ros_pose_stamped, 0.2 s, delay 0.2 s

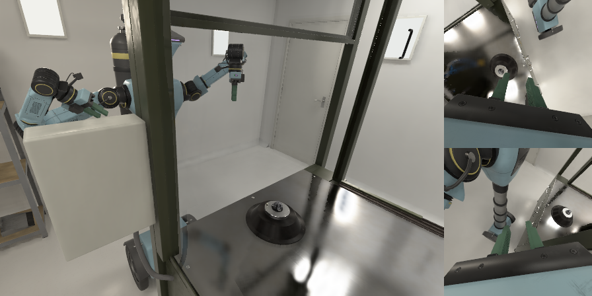R 226 -312 572, -19 72 -67, 75 54 37, 33. L 400 248 617, 9 -5 -99, -80 59 -10, 36. Camera 1213 -469 841, -71 57 -42, 61 79 4
right_pose: {position: {x: 0.2255, y: -0.3124, z: 0.5715}, orientation: {x: -0.350, y: -0.843, z: -0.326, w: 0.248}}
right_gripper: {position: 0.0329}
left_pose: {position: {x: 0.4005, y: 0.2485, z: 0.6168}, orientation: {x: -0.450, y: 0.892, z: -0.043, w: 0.030}}
left_gripper: {position: 0.0359}

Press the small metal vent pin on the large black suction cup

right_pose: {position: {x: 0.2577, y: -0.2699, z: 0.5181}, orientation: {x: -0.400, y: -0.757, z: -0.442, w: 0.269}}
right_gripper: {position: 0.0159}
left_pose: {position: {x: 0.4310, y: 0.2583, z: 0.5783}, orientation: {x: -0.547, y: 0.835, z: -0.051, w: 0.035}}
left_gripper: {position: 0.0179}
